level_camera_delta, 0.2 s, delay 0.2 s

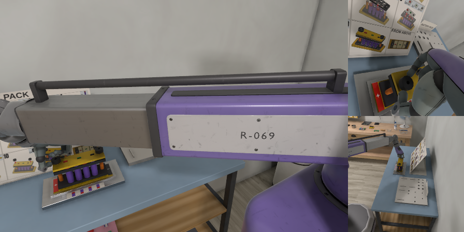R -349 394 507, 1 100 -1, 35 1 94, 12, tips 18 25 104, 18 71 106, 7 33 73, -8 28 67, -17 31 58. Base. Camera 1317, 0 42 91, 100 0 0

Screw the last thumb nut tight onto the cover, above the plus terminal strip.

R500500502500391501503t500499500i500501499m500504512r499502508l499502512 B500500500
